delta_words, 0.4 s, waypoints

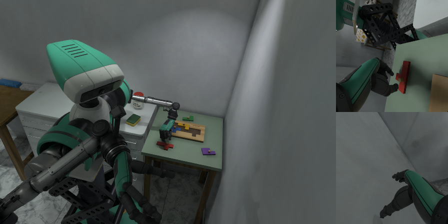R 27 446 291, 93 23 -28, -27 -8 -96, 96, tips 15 -12 123, 21 106 124, 4 106 125, -13 107 122, -28 104 102. L 81 1041 1074, 25 91 -32, 78 0 63, 14, tips 15 -26 125, 15 -68 125, 6 -43 74, -10 -40 66, -21 -39 60. Base. Camera 1097, 5 61 79, 100 -8 0

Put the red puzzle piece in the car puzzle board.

R right 0 L right 2 down 26 close 1t500500500i500501500m500500500r500500500l500500500 B500500500
